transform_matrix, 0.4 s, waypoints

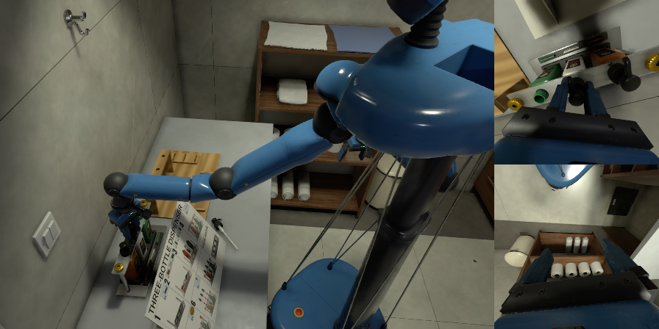R 250 -230 959, 24 -2 -97, 45 89 9, 94. L 455 691 986, 0 0 -100, -28 96 0, 31. Base. Camera -352 888 1979, 56 -49 -67, -64 -77 2
right matrix: -0.861 0.449 0.239 0.250 0.458 0.889 -0.019 -0.230 -0.221 0.093 -0.971 0.959; gripper: 0.094
left matrix: -0.961 -0.277 -0.002 0.455 -0.277 0.961 -0.001 0.691 0.003 0.000 -1.000 0.986; gripper: 0.031
base: 0.000 0.000 0.000

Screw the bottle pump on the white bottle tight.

left matrix: -0.965 -0.263 -0.002 0.455 -0.263 0.965 -0.001 0.691 0.002 0.000 -1.000 0.986; gripper: 0.043
